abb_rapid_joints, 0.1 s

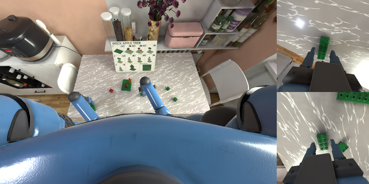R joints -25 2 95 0 -97 -75, 417 -62 38, 0 0 -100, 98 18 0, 52. L joints 41 -8 108 0 -100 -18, 309 417 50, 0 0 -100, 40 -92 0, 52. Torso joints 726. Base. Camera 88 -2 857, 38 -1 -92, -3 -100 0
T_ROB_R: MoveAbsJ [-24.6,2.1,94.9,-0.1,-97.0,-75.5], vmax, fine, tool0;
T_ROB_R: g_MoveTo 51.6;
T_ROB_L: MoveAbsJ [41.3,-8.2,108.0,0.0,-99.6,-17.8], vmax, fine, tool0;
T_ROB_L: g_MoveTo 51.5;
Set_torso [726.4];
Set_base [0.0,0.0,0.0];

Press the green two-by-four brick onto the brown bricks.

T_ROB_R: MoveAbsJ [-24.6,2.2,92.0,-0.1,-94.1,-75.8], vmax, fine, tool0;
